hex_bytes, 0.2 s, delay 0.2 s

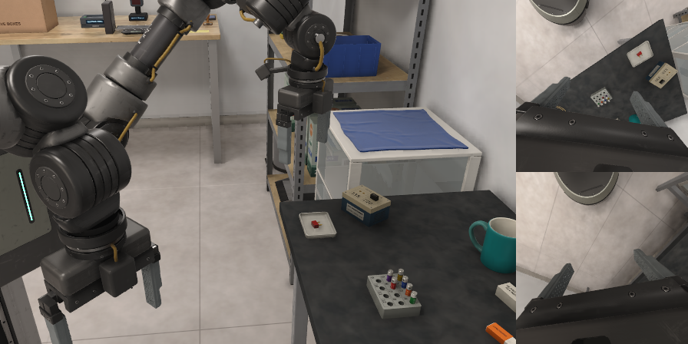R -175 429 423, 1 100 1, 64 -1 77, 110. L 87 370 811, 1 100 0, 64 -1 77, 110. Camera 665, 0 46 89, 100 0 0

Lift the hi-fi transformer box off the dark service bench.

80789785F6E0825A5337D8548F78DF6D87FBAAB000
